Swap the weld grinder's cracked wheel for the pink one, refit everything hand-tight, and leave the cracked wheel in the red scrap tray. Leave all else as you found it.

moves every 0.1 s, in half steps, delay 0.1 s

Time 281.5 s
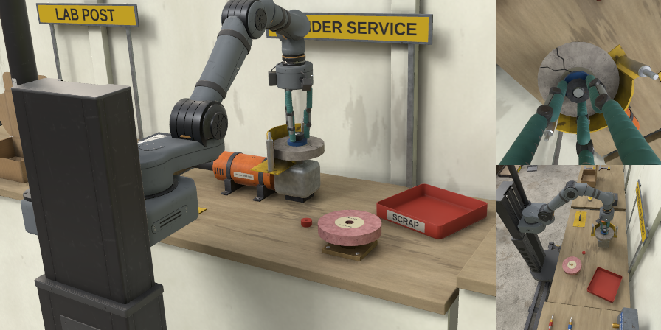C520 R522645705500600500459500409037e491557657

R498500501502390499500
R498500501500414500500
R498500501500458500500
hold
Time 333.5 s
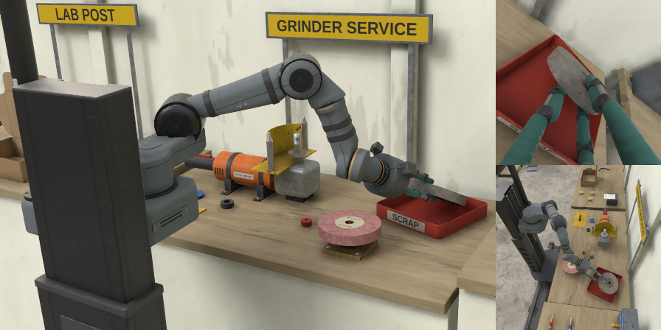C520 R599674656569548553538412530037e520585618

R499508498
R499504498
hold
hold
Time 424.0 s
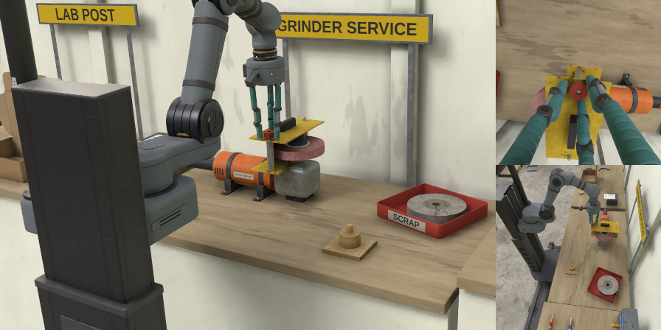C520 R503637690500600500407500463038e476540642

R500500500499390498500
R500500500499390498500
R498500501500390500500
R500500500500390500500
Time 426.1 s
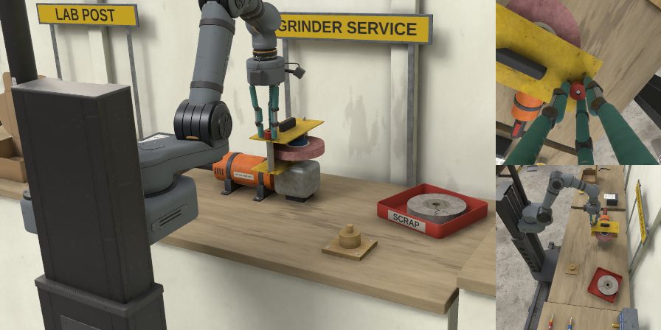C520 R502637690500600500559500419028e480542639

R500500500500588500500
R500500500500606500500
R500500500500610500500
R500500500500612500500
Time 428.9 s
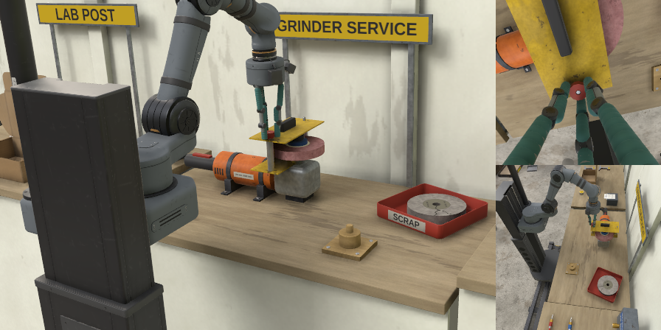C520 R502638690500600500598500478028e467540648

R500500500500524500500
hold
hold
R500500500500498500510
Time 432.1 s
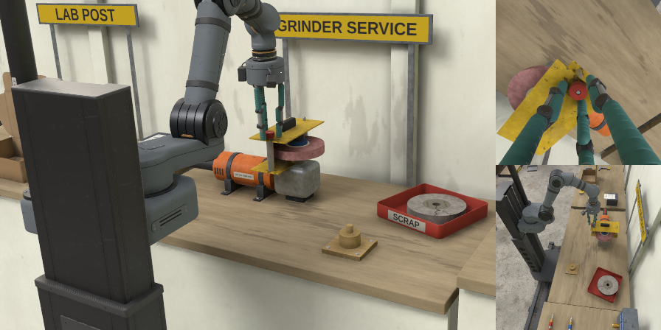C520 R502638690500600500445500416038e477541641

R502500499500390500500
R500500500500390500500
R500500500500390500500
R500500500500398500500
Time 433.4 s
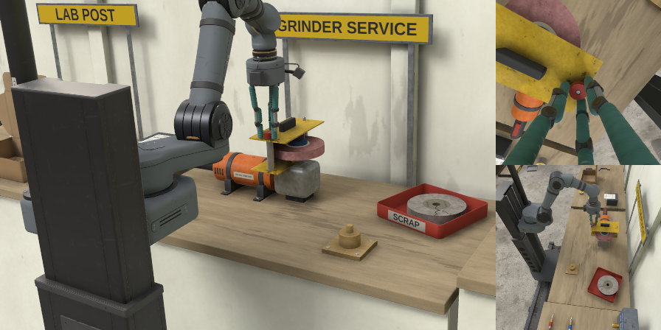C520 R502638690500600500560500420029e480542639

hold
R500500500500526500495
R500500500500568500500
R500500500500600500500
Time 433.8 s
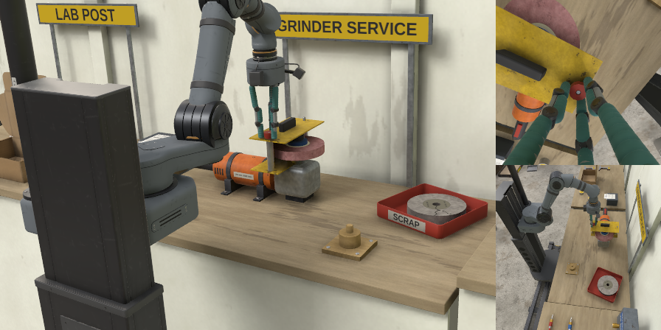C520 R502638690500600500554500416028e480542640

R500500500500610500500
R500500500500610500500
R500500500501610502500
R500500500501610502500
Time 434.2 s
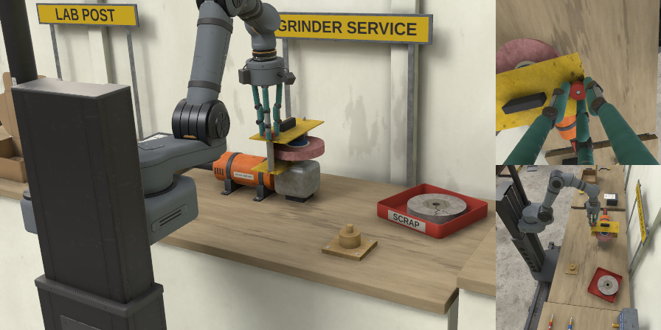C520 R502638690500600500480500402028e478541640

R500500500500610500500
R500500500500610500500
R500500500501610502500
R500500500501610502500
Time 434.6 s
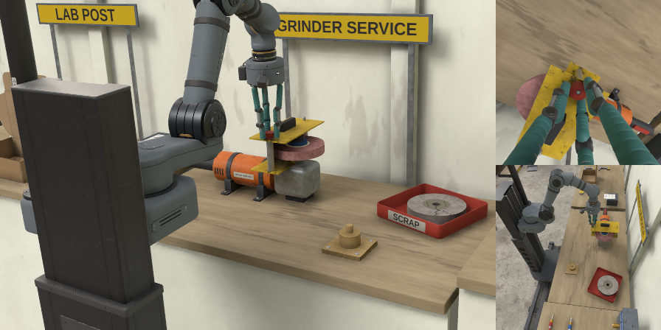C520 R502638690500600500420500440028e477541641

R500500500501612502500
R500500500501610502500
R500500500501610502500
R500500500501610502500
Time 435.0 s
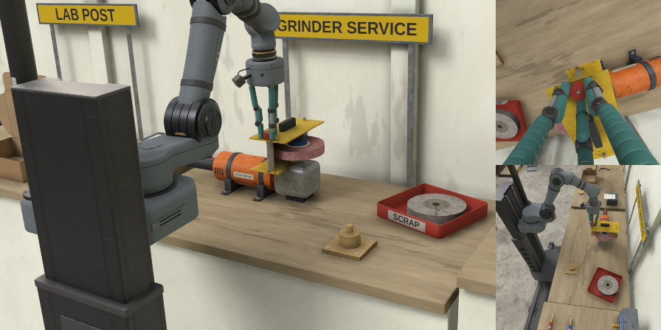C520 R502638690500600500402500518028e475540643

R500500500501610502500
R500500500501610502500
R500500500500610500500
R500500500500610500500
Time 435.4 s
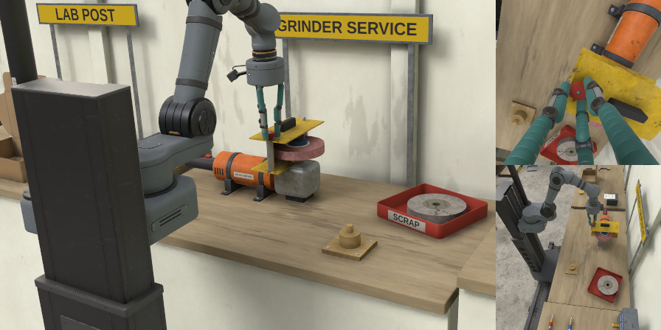C520 R502638690500600500455500589028e472540644

R500500500501610502500
R500500500501610502500
R500500500500610500500
R500500500500610500500
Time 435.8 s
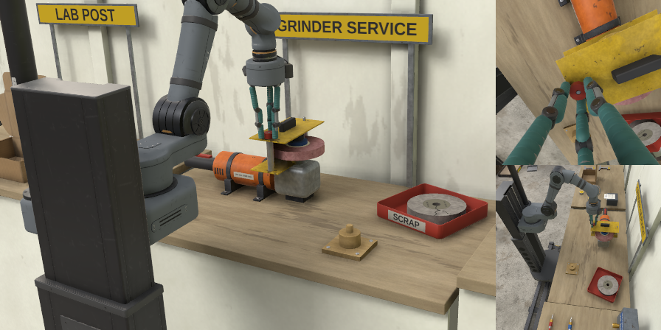C520 R502638690500600500535500594028e470540646

R500500500500610500500
R500500500501610502500
R500500500501610502500
R500500500500610500500e495500504
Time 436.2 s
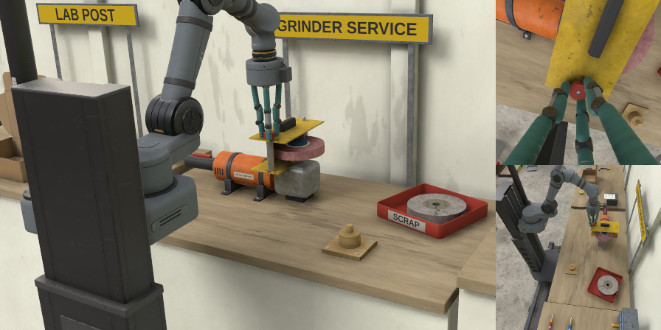C520 R502638690500600500588500548028e468540648

R500500500500610500500
R500500500501586502500
R500500500500542500500
hold
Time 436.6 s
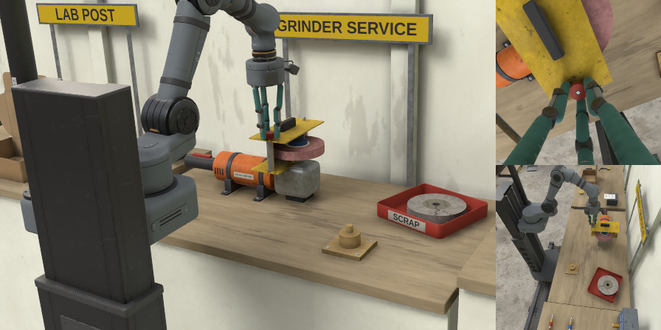C520 R502638690500600500594500465028e466540649

hold
R500500500500500500510
hold
hold
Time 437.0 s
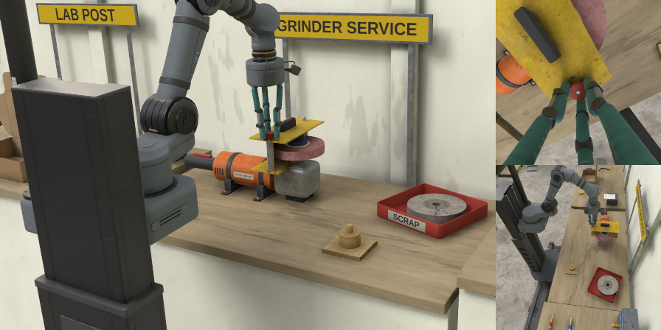C520 R502638690500600500592500460028e466540649

hold
R500500500500492500500
R500500500500454500500
R500500500500412500500
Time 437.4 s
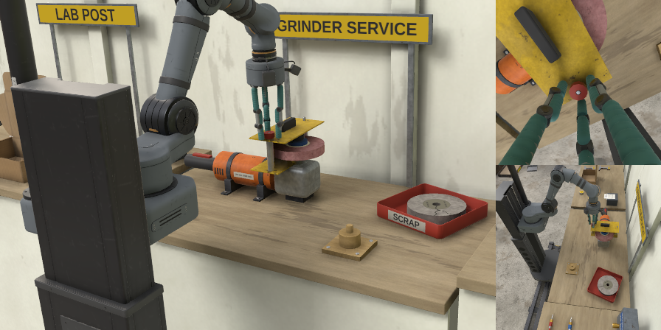C520 R502638690500600500592500462038e466540649

R502500499500394500500
R502500499500390500500
R500500500500390500500
R498500501500390500500
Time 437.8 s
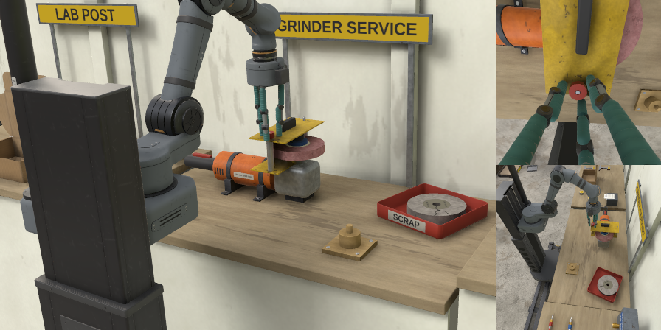C520 R502638690500600500598500522038e468540647

R500500500500390500500
R500500500500390500500
R500500500502388499500
R500500500502390499500
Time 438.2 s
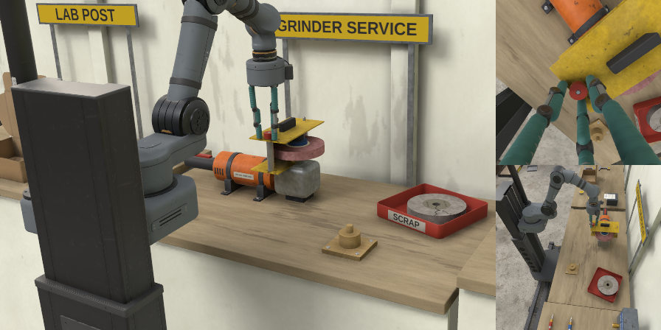C520 R502638690500600500541500591038e471540646

R500498500500390500500
R500500500499390498500
R501500502500390500500
R500500500500390500500
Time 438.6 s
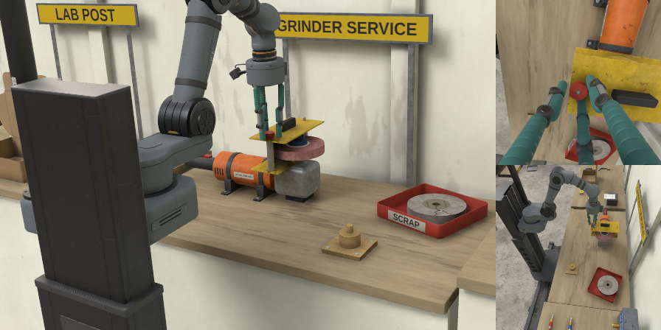C520 R502638690500600500470500595038e472540644

R500500500500390500500
R500500500500390500500
R500500500500390500500
R500500500499390498500
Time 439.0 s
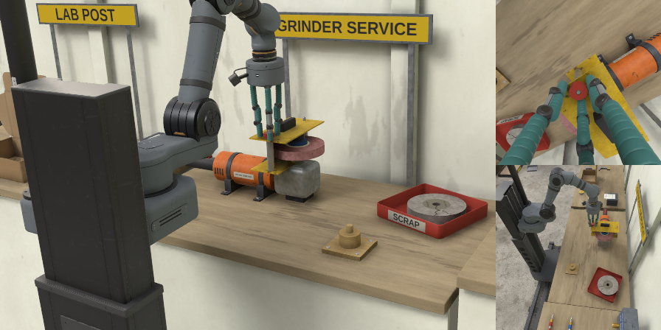C520 R502638690500600500406500534038e475540643

R500500500499388498500
R500500500500390500500
R500500500500390500500
R500500500500390500500
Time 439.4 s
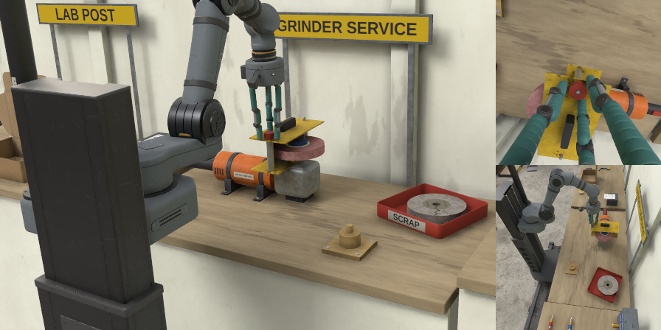C520 R502638690500600500411500454038e477541641

R500500500500390500500
R500500500499390498500
R500500500499390498500
R500500500500390500500
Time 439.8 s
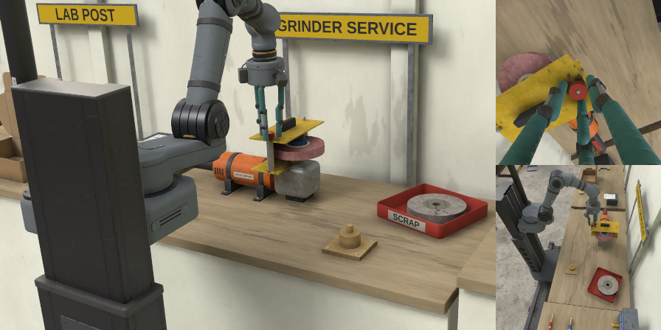C520 R502638690500600500474500404038e478541640

R500500500500390500500
R500500500500398500500
R500500500500434500500
hold
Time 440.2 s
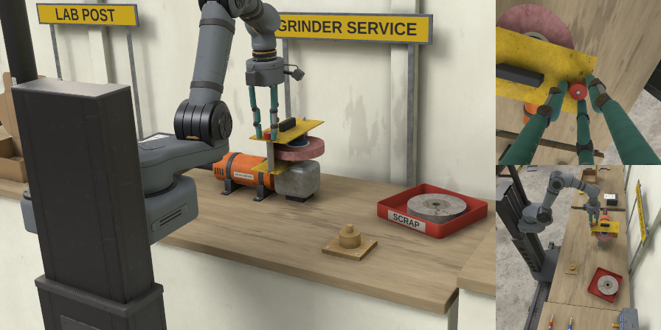C520 R502638690500600500551500414038e480542640

hold
hold
R500500500500500500486
hold
hold
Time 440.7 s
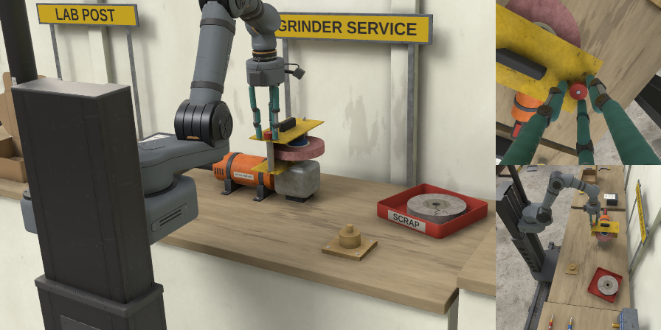C520 R502638690500600500560500420037e480542639

hold
hold
hold
R500500500500526500495
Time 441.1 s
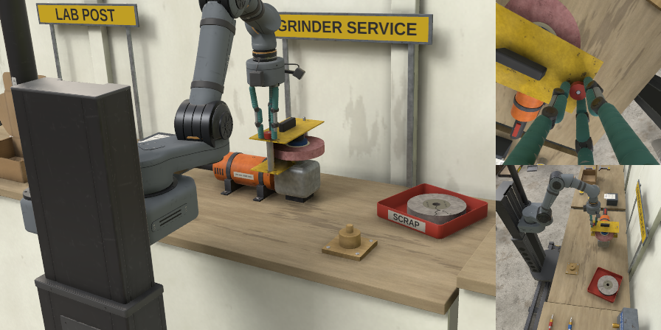C520 R502638690500600500560500420028e480542639

R500500500500568500500
R500500500500600500500
R500500500500610500500
R500500500501610502500
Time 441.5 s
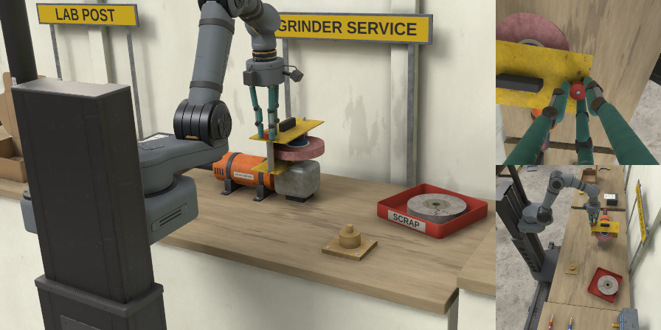C520 R502638690500600500520500402028e479542640

R500500500501608502500
R500500500500610500500
R500500500500610500500
R500500500501610502500
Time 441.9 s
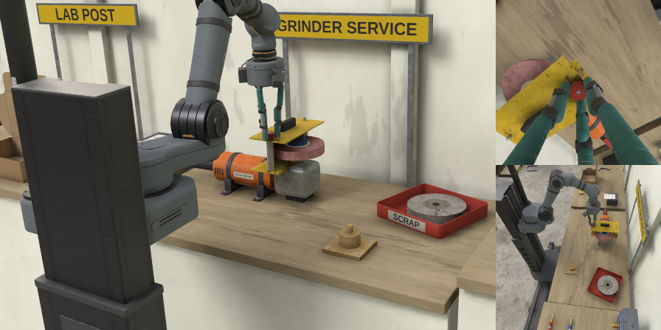C520 R502638690500600500442500418028e478541641

R500500500501610502500
R500500500501612502500
R500500500501612502500
R500500500501610502500
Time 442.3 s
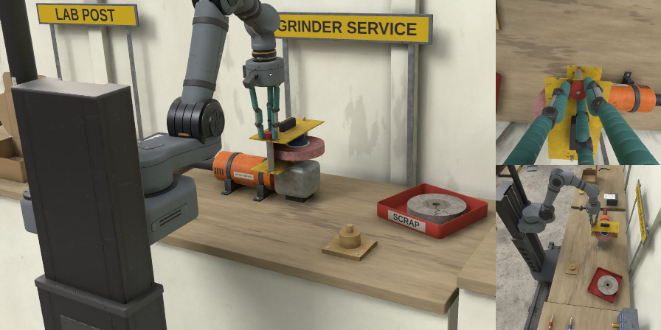C520 R502638690500600500401500487028e476540642

R500500500501610502500
R500500500501610502500
R500500500501610502500
R500500500501610502500
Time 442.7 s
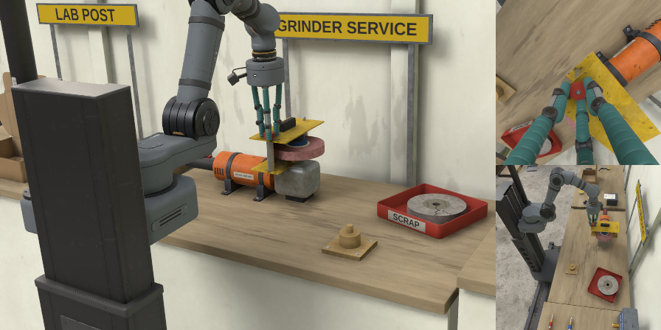C520 R502638690500600500423500564028e474540643

R500500500501610502500
R500500500501610502500
R500500500500610500500
R500500500500610500500
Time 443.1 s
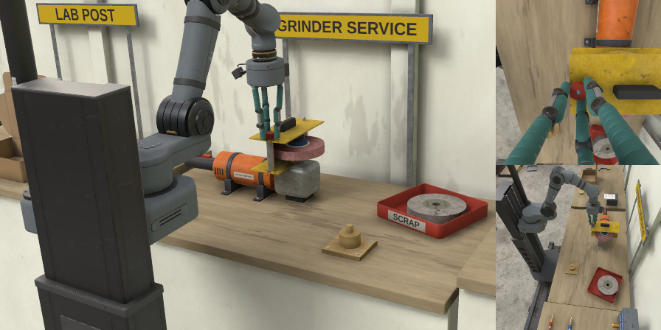C520 R502638690500600500494500600028e472540645

R500500500501610502500
R500500500501610502500
R500500500500610500500
R500500500500610500500
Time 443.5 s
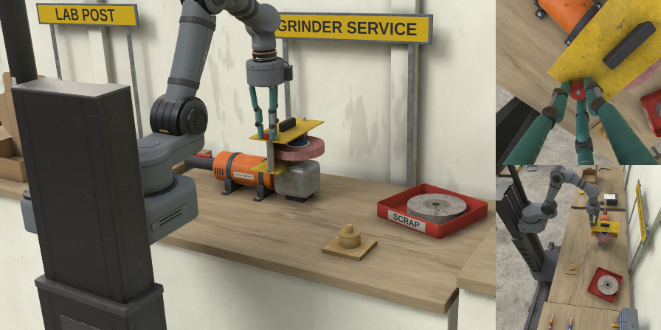C520 R502638690500600500569500572028e469540647

R500500500500612500500
R500500500501610502500
R500500500501610502500
R500500500500584500500
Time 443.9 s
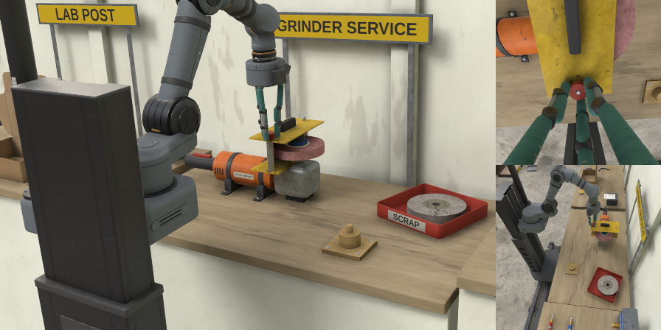C520 R502638690500600500600500498028e467540648

R500500500500542500500
hold
hold
R500500500500498500510
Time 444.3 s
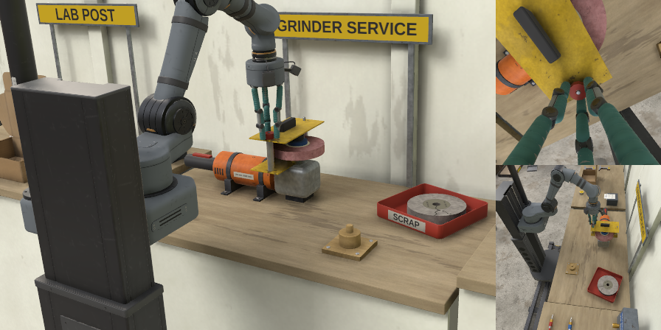C520 R502638690500600500592500460028e465541649

hold
hold
hold
R500500500500494500500
